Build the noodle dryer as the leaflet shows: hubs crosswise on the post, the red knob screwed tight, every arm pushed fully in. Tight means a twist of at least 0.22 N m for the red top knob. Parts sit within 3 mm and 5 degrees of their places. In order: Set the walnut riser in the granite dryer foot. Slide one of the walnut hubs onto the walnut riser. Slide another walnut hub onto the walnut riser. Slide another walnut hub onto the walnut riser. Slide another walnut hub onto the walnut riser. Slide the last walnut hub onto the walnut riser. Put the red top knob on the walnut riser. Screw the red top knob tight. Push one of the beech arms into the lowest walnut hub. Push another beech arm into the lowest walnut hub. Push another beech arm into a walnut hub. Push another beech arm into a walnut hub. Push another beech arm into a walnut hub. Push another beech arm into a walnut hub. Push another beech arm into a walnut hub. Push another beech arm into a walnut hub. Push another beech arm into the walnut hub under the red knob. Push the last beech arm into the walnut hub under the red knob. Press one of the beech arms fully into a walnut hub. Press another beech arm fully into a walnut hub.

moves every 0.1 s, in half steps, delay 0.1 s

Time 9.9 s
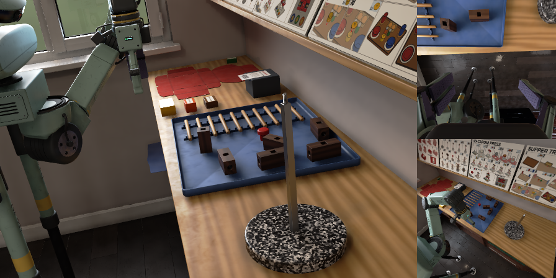C523 R452570509500600500513500401120e427553584

hold
B501497503
B502489510
B504480520
B506472527
B507468531
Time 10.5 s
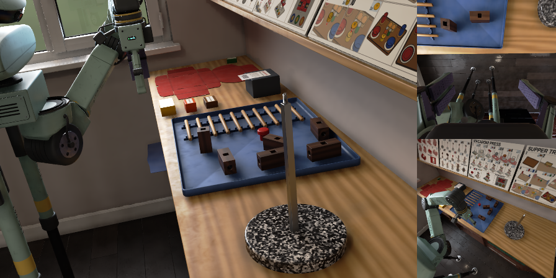C523 R455570509500600500519500402120e426553582

B507470529
B506475525
B504483516
B502493507
hold
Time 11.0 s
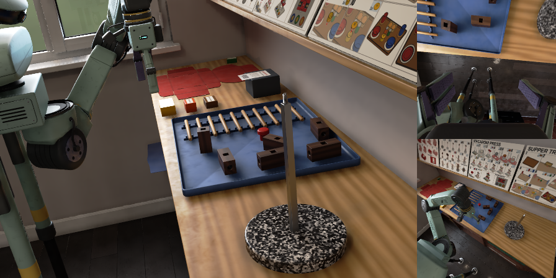C523 R459571507500600500526500403120e425553578

hold
hold
hold
hold
hold
R510510504500496496500
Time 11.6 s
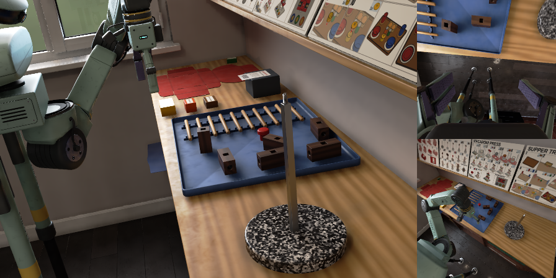C523 R459570507500600500526500403120e425553578

R522520508502490492500
R540534516504480484500
R556548522504468476460
R568564531508456466460
R580576541514442458460
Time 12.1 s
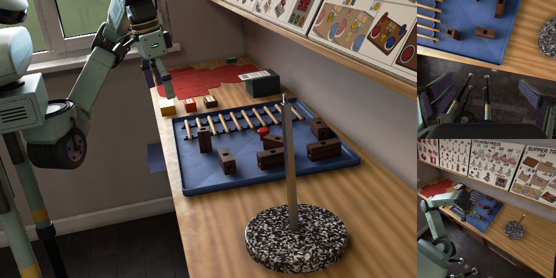C523 R469580511514599505544498410119e421556582

R578578553520434456460e478490502
R567576561522430458460e510504498
R551572564522426464460e528502490
R533566568522424474461e542502482
R513554574524426488500e542494476
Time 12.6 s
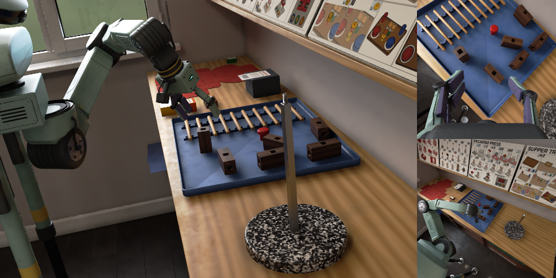C523 R487600527532586541588489453079e424555580

R495546576524432502500e530486474
R481536572520446510500
R477530564514462514500
R482522544506478510500
R488518524502492506500
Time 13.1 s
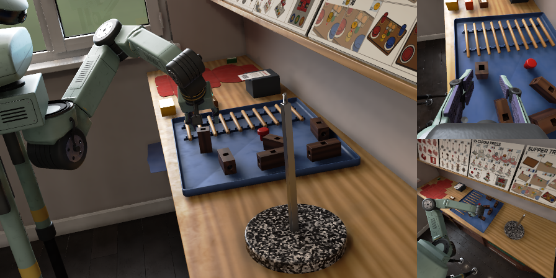C523 R484611546501577564600498500054e427554577

R494510510500498502500
R498504504
hold
hold
hold
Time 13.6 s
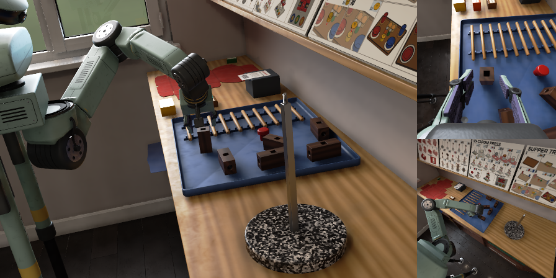C523 R483613548499577564600500502054e426554578

R500510504
R500522508
R502532512
R502536514
R500538516
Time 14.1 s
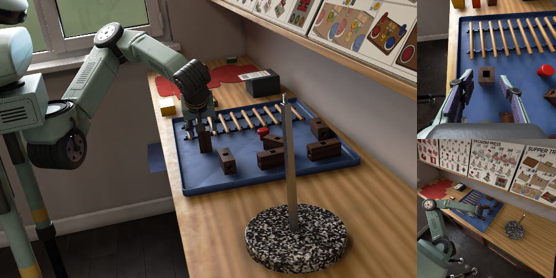C523 R483619550499577564600500502054e427557580

R500538514500498500500
R500538514
R500536514
R500530512
R500522508500500500500
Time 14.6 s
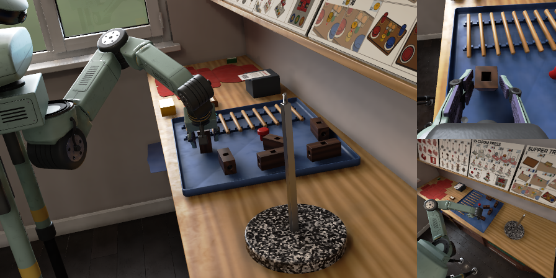C523 R483629554498577564600500503054e427561582

R500510504
hold
hold
R500500500500500500468
hold
hold
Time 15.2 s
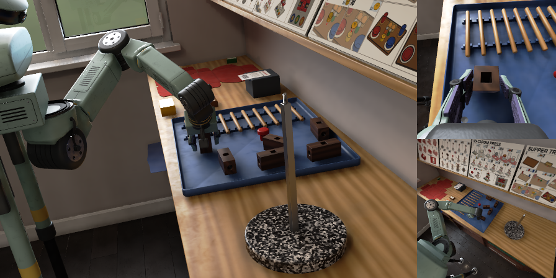C523 R483631555498577564600500503050e427562582

hold
hold
hold
hold
hold
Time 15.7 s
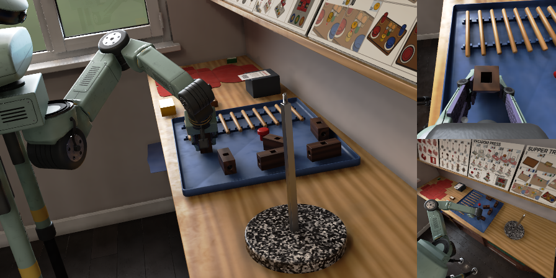C523 R483631555498577564600500503035e427562582

hold
hold
hold
hold
R500486500
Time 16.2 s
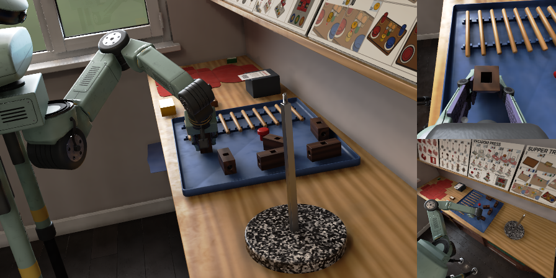C523 R483631555498577564600500503035e427562582

R502472498
R508460488500504498500
R518452474502508498500
R532440452502520494500
R545430436502530490500
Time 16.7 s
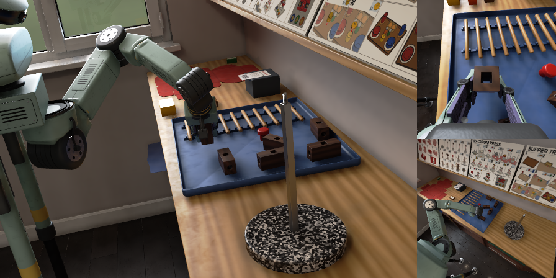C523 R487619549505576565600497495035e428557579

R551426424502538488500
R557426414502544486500e536498478
R559428411502546484500e546514482
R559432411502544484500e538502474
R559430407502544484500e530488466
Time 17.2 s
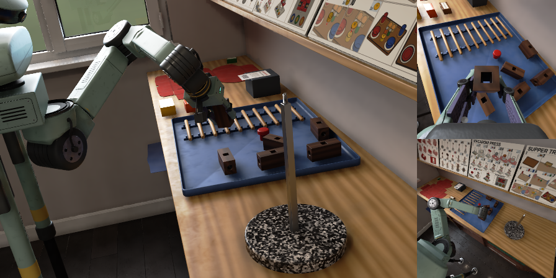C523 R502599526539572557589486457035e437554571

R557430406502544484500e530490466
R557430404502544484500e544512470
R557432404502542484500e544512468
R557432402500540484500e544512464
R553432400500540486500e548518462
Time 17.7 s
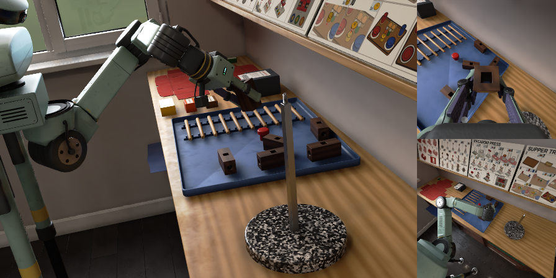C523 R518580500567564538564477427035e448555562

R551436402500540488500e544516460
R553434400500538488500e550522454
R549434400500536490500e548518448
R547438398498536492500e547518442
R543436394498534494500e545516432
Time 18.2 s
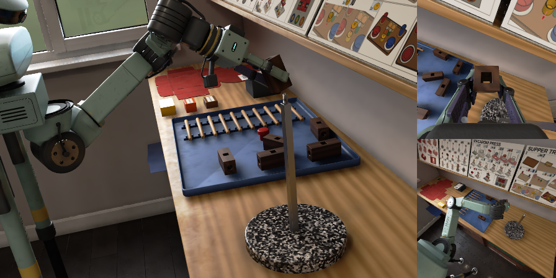C523 R531562473581558512533473410035e462559548

R537442396498530498500e537506424
R525448400502522504500e535502406
R511460410508512510500e523490396
R495474418516502520500e503466378
R479486430524492526500e485454370
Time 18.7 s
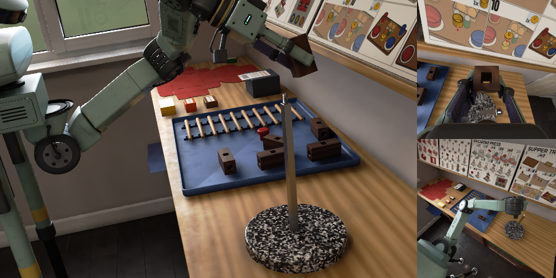C523 R537550447576565502520480404035e469557520

R462498444524484528500e477462374
R454510456522482526500e477480392
R462514474514490516500
R476512488506496506500
R488508498
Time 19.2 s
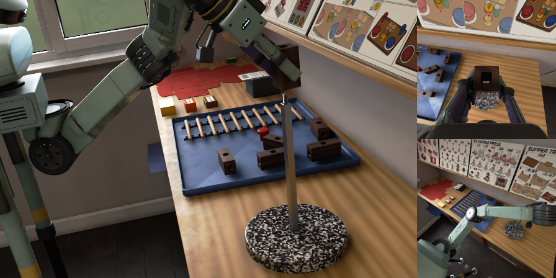C523 R527551437561576521532500405035e465551498

hold
R500502500
hold
hold
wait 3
R502504502500498500500
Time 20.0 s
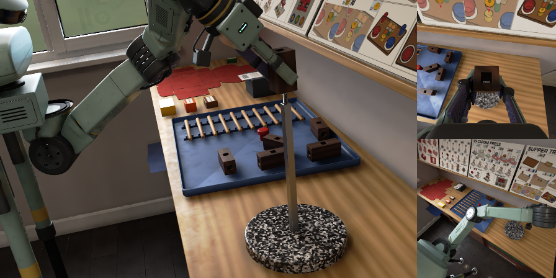C523 R527552437561576521532500405035e465552498

R504508502500496500500
R504510502500496500500
R500510502500496500500
R500510502
R500510500
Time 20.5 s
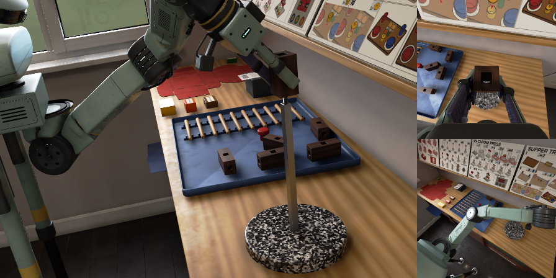C523 R528555438560576523535500406035e466553498

R498510500
R498510500
R500510500500500502500
R500512498
R500512498
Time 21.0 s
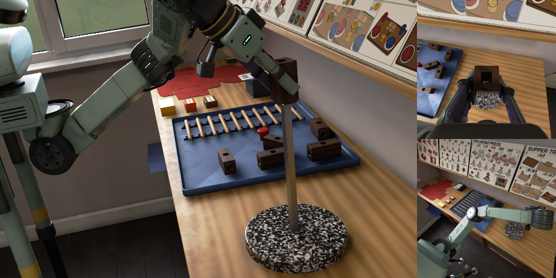C523 R527558437560577523535500406035e467554499

R500512500
R500510502
R500510500
R500512500
R500512500
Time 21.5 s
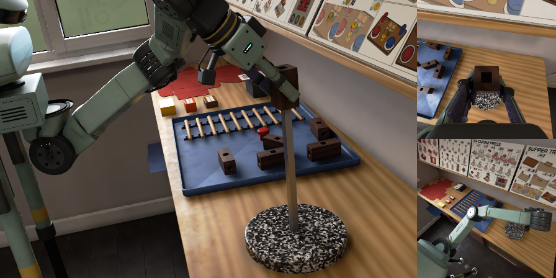C523 R527561437560577523535500406035e468555501

R500512500
R498510500500498500500
R500508500500486500500e490488488
R502504498500474500500e478474470
R502500500500478500500
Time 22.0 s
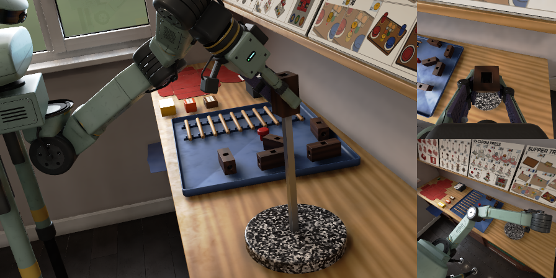C523 R528563437557577529545500411035e466553498

hold
hold
R498498500500506500500
R498496500500518500500
R498496502500526500500
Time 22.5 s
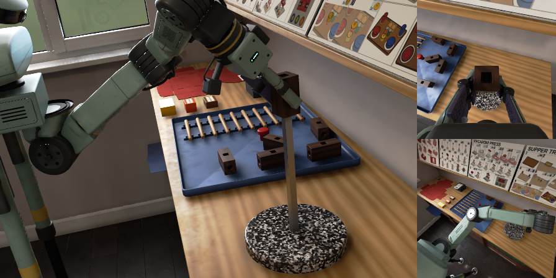C523 R528563437558577526541500409035e466553500

R498498500500530500500
R500500500500528500500
R500500500500526500500
R498500500500516500500
hold
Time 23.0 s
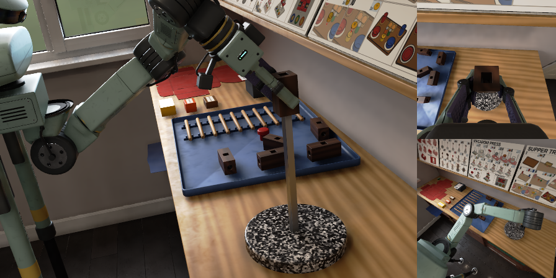C523 R528563437563576513521500402035e467553509

hold
R498504500500494502500
R498508500500482502500
R498516500500480502500
R498528500500486500500
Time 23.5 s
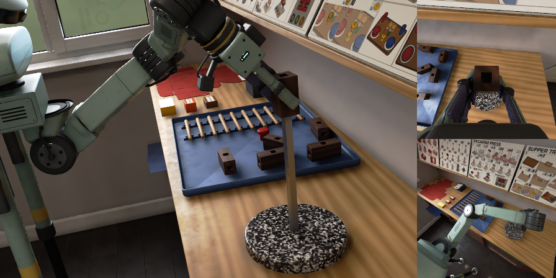C523 R528564437561577519530500405035e467553506

R500546500500492500500
R500564500
R500576500
R500578500
R500580500e522540516
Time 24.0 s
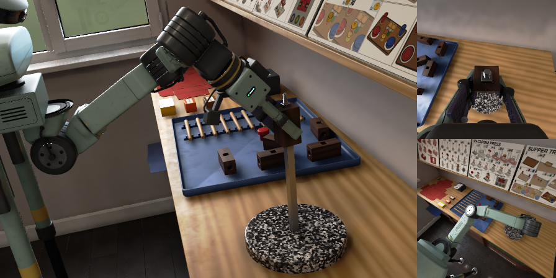C523 R527582437561576521533500406035e471560509

R500580500
R500580500
R500580500
R500582500
R500582500
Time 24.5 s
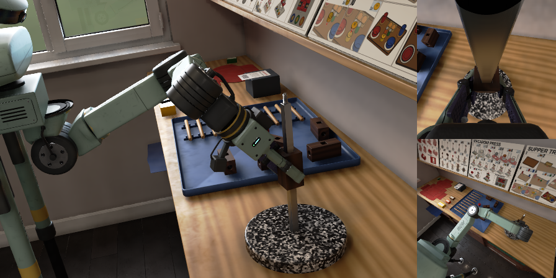C523 R528604437561577521533500406035e476570513

R500580500
R498576500e514540506
R498564500e512536504
R500548500e508528504
R500532500e504516502
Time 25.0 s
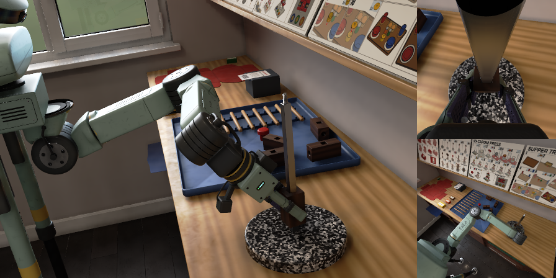C523 R527623437561577521533500406035e479579514

R500522500500500500519
R500510500
hold
hold
hold
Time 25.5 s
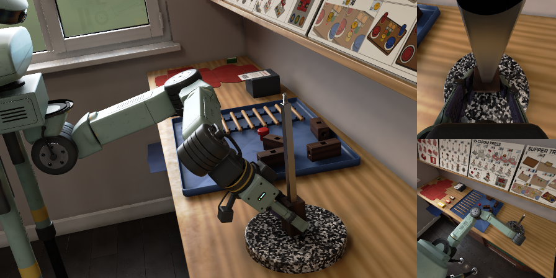C523 R527626437561577521533500406054e480580514

hold
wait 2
R488492496
R472484492
R456476488500502500500
R448474492500504502500
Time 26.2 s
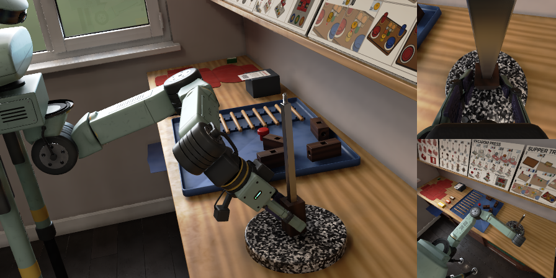C523 R523623436561577521533500406054e479578513

R452476510500508502500
R458478532500512502540
R471478562498514502540e491498578
R483480588500514504540
R501482610500512502540
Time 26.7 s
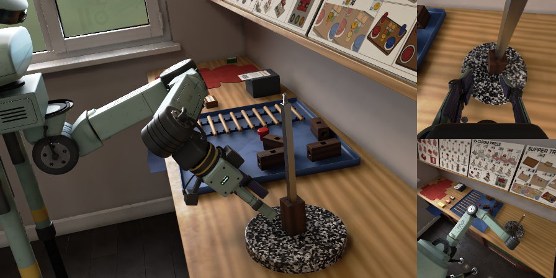C523 R512617444562577514523499403063e476575529

R515484622502510500535
R527488624502508500500e453516624
R537490622502506498500e447524618
R543490624502504498500e439524611
R545490620502504496500e435520597
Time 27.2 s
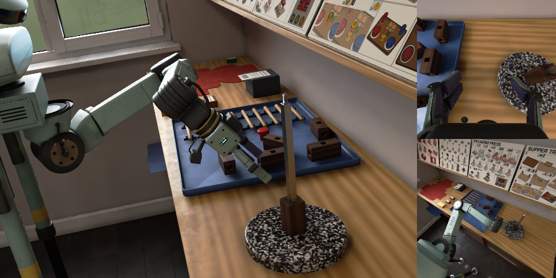C523 R518613477563577509515500401102e462579562

R549494618502502496500e437526585
R553496618502502496500e437530575
R555498614500502494500e439530563
R557498616500502494500e442534558
R559500615502502494500
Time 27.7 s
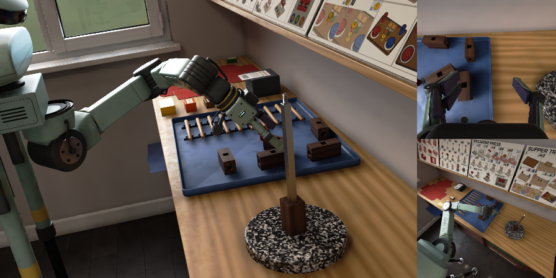C523 R532612509567574508512500401102e445587582

R561502611502504492500
R565504613500504492500
R565508609500502492500
R567514605500502492500e480536516
R569520601500504492500e490544510
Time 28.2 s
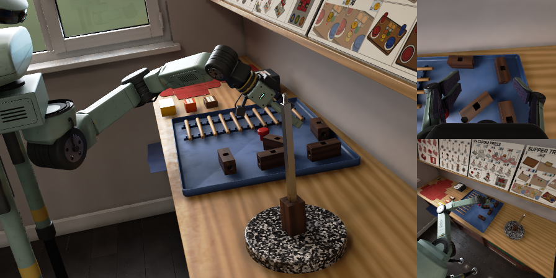C523 R549613540571570507508501400102e436596589

R561528583500502494500e498538504
R551532562500500494500e502530500
R536528536e504520498
R520520518500500498500
R510510504
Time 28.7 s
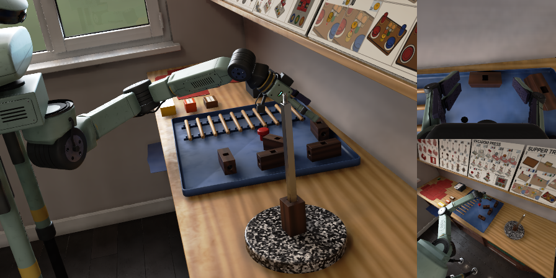C523 R562620558574567505507500400102e436603589

hold
hold
hold
R500500500
R502502500
R504510500
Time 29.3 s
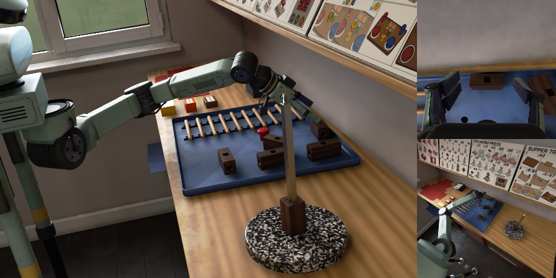C523 R563621559574567505507500400102e437603589

R508520498
R512528498
R512532500
R512534500
R512532500
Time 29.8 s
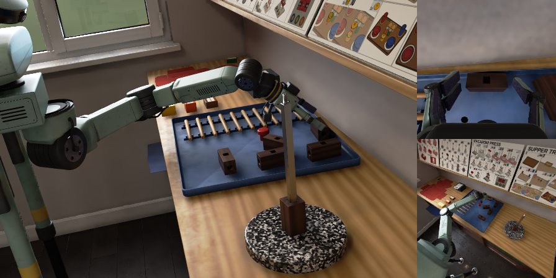C523 R566628558574567505507500400102e438606588

R510526500
R508520500
R504510498
hold
hold
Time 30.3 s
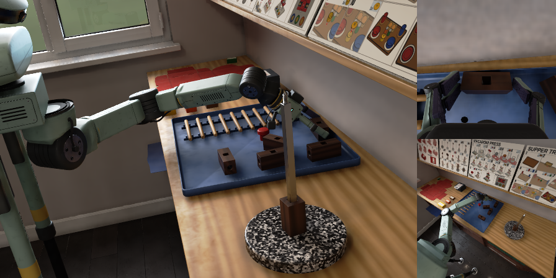C523 R567633558574567505507500400102e439608588

R500498500500500500469
hold
hold
hold
hold
hold
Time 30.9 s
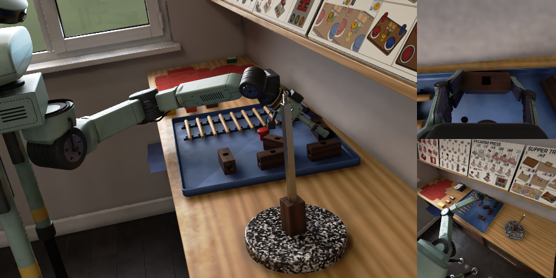C523 R567632558574567505507500400084e439608588

hold
hold
hold
hold
R500488500
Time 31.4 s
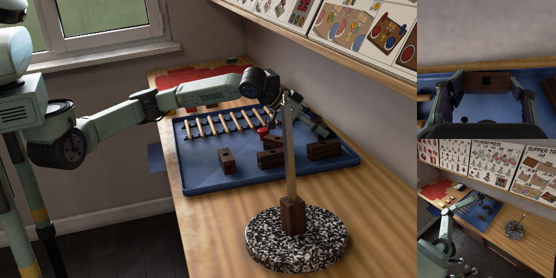C523 R567632558574567505507500400083e439608588

R500474498
R494460486
R488450472
R482436450500498502500e512466492
R475428430500496502500
